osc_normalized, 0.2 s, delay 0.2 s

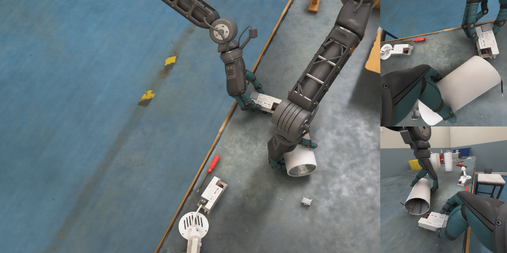R 454 238 36, -7 62 -78, 99 10 -1, 34, tips 15 22 124, 23 72 126, 6 71 125, -10 43 56. L 577 398 44, -31 53 -79, -40 68 61, 82, tips 15 2 126, 20 -94 126, 4 -94 125, -13 -94 121. Base. Camera 1242 497 1352, -42 -27 -87, -42 90 -8

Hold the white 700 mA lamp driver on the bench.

[0.000, 0.000, 0.000, 0.000, 0.000, 0.000, 0.60, -0.003, -0.007, 0.003, 0.000, 0.000, 0.000, -0.001, 0.008, 0.000, 0.000, 0.000, 0.000, -0.002, 0.004, -0.001, -0.116, -0.073, 0.010, -0.87, 0.000, 0.006, -0.002, 0.000, -0.031, 0.000, 0.000, -0.031, 0.000, 0.000, -0.038, 0.000, 0.000, 0.000, 0.000]
